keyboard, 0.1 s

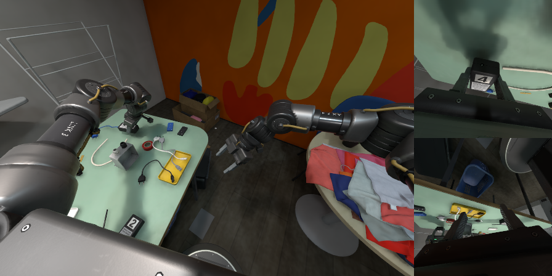R 68 491 333, -56 82 -8, 33 13 -94, 74. L -455 558 625, -50 85 15, -23 3 -97, 50. Base. Head 14 46. Camera 612, 0 72 69, 100 0 0

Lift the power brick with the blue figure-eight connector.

R> a4 r11 w2 i4 q1 j2 L> a5 r20 w2 i3 q2 l1 x10
